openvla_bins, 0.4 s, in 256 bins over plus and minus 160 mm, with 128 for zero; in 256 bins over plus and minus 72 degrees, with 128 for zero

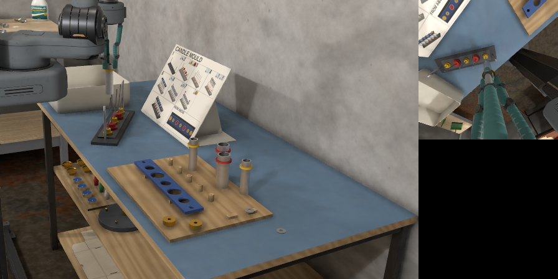R -330 -249 1755, -5 93 37, 47 35 -81, 24. Base. Camera 693, 5 -93 -37

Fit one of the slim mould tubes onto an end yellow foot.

128 139 132 128 128 128 31 128 128 128
